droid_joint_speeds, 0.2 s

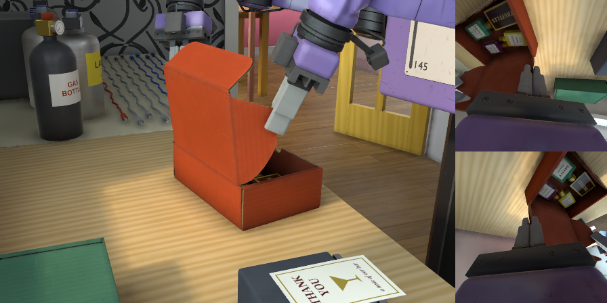R joints 106 50 84 86 -49 -84 22, 618 -205 903, 29 35 -89, -63 77 10, 6. L joints 100 31 94 80 -56 -91 44, 620 78 903, 26 -31 -92, 55 82 -12, 6. Torso joints 570. Base. Camera 1050 607 1119, -51 -78 -36, -84 55 0

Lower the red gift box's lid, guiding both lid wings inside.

[0.03, 0.07, -0.03, 0.21, -0.22, 0.13, 0.24, 1.00, 0.02, 0.06, -0.04, 0.18, -0.16, 0.13, 0.20, 1.00, 0.000, 0.000, 0.000, 0.00]
